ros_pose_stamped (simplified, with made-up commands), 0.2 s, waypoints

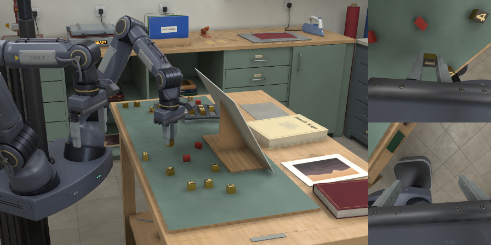R 381 -247 1094, 0 0 -100, -1 -100 0, 110. L 438 130 943, 0 0 -100, -27 -96 0, 23. Base. Camera 1107 -1228 1587, -39 85 -36, 91 41 0
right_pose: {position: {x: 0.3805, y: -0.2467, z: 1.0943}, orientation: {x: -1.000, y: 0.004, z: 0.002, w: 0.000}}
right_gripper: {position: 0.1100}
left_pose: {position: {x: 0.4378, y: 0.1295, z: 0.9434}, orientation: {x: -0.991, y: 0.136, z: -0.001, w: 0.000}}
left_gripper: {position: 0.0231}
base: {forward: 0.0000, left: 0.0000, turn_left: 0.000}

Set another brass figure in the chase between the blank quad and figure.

right_pose: {position: {x: 0.3804, y: -0.2466, z: 1.0944}, orientation: {x: -1.000, y: 0.004, z: 0.002, w: 0.000}}
left_pose: {position: {x: 0.4143, y: 0.1716, z: 0.9528}, orientation: {x: -0.999, y: 0.032, z: 0.000, w: -0.004}}
left_gripper: {position: 0.0001}
base: {forward: -0.0001, left: 0.0002, turn_left: 0.000}
